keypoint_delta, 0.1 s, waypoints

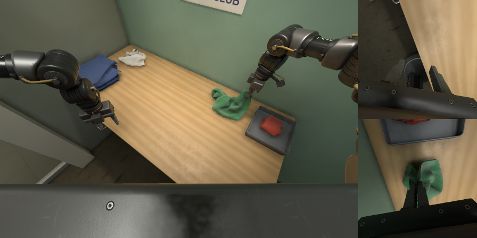R 378 521 494, -3 100 2, -49 0 -87, 4. L -318 510 300, 1 100 0, 94 -1 35, 59. Base. Head 0 57. Camera 1518, 0 84 54, 100 0 0

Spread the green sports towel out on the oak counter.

R487465506492500497497500505 L499500500 B500500501 E499500
